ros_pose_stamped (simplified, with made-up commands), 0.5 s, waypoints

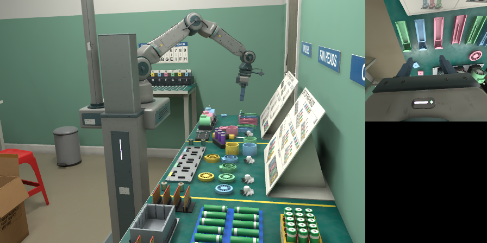R 412 -480 926, -1 13 -99, -100 0 1, 70. Base. Camera -1531 -552 1285, 95 20 -24, 20 -98 -4
pose: {position: {x: 0.4124, y: -0.4803, z: 0.9263}, orientation: {x: -0.704, y: 0.707, z: 0.049, w: 0.041}}
gripper: {position: 0.0695}
base: {forward: 0.0000, left: 0.0000, turn_left: 0.000}

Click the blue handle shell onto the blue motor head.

pose: {position: {x: 0.4261, y: -0.5118, z: 0.8714}, orientation: {x: -0.700, y: 0.702, z: 0.094, w: 0.091}}
